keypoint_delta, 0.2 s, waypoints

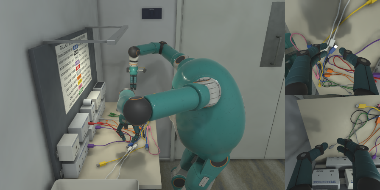R -66 499 1371, -4 100 0, -1 0 -100, 23, tips 0 -20 146, 12 19 146, -12 19 147. L -74 611 926, 0 100 3, -99 0 13, 30, tips 0 26 146, 12 -21 147, -12 -21 147. Base. Camera 682, 0 38 93, 100 1 0

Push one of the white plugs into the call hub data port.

R500500500500500496500500505t500500500i500500500m500500500 L499516500511500508494500492t500497500i500501500m500501500
